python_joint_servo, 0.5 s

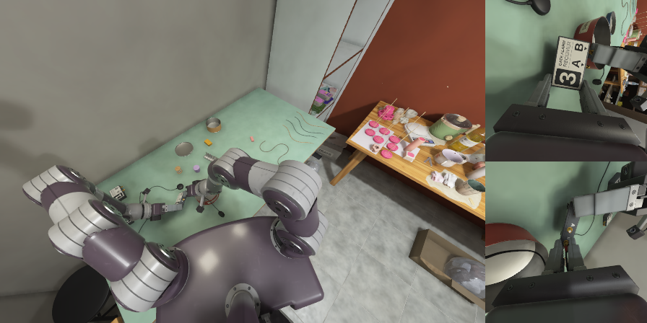R joints -38 26 76 61 141 32 -101, 393 168 79, 31 66 -68, -14 74 66, 14. L joints 39 62 17 103 62 47 64, 345 232 50, 12 -74 -66, -30 -67 68, 54. Torso joints 876. Base. Camera 11 -16 842, 54 -15 -83, -26 -97 0
right.servo_j([-0.668, 0.451, 1.319, 1.056, 2.464, 0.552, -1.757])
right.gripper.move(0.014)
left.servo_j([0.677, 1.086, 0.292, 1.798, 1.089, 0.826, 1.111])
left.gripper.move(0.054)
torso.move(0.876)
base.move(0.000, 0.000, 0.000)

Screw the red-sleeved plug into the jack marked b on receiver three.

right.servo_j([-0.666, 0.443, 1.335, 1.043, 2.449, 0.550, -1.837])
right.gripper.move(0.000)
left.servo_j([0.678, 1.086, 0.292, 1.798, 1.089, 0.827, 1.109])
left.gripper.move(0.045)
